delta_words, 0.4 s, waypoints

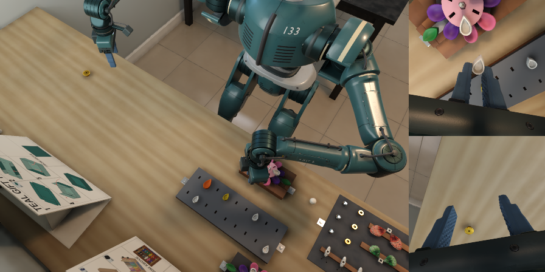R -329 804 794, -1 100 -1, 7 -1 -100, 62. L 153 865 349, -1 100 -1, 9 -1 -100, 16. Base. Camera 962, 1 87 50, 100 -1 0

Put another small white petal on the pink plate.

R right 0 L right 37 down 2 away 55 cw 36 tipright 1 close 4 B500500500
